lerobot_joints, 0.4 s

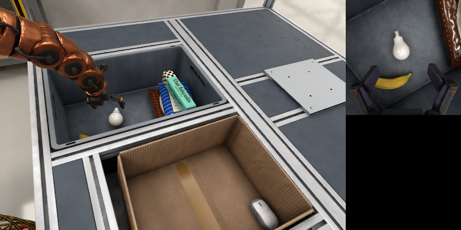R joints -16 12 -16 23 44 12 122, 573 315 141, 25 18 -95, 88 -44 15, 96. Torso joints 505. Camera 505 -291 778, 33 57 -75, 91 -40 9
{"j1.pos": -15.7, "j2.pos": 11.8, "j3.pos": -16.5, "j4.pos": 22.9, "j5.pos": 44.3, "j6.pos": 12.2, "j7.pos": 122.3, "grip.pos": 100, "t1.pos": 504.6}

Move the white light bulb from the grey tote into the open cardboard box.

{"j1.pos": -17.8, "j2.pos": 13.5, "j3.pos": -14.5, "j4.pos": 23.3, "j5.pos": 44.4, "j6.pos": 10.2, "j7.pos": 116.7, "grip.pos": 100, "t1.pos": 504.8}
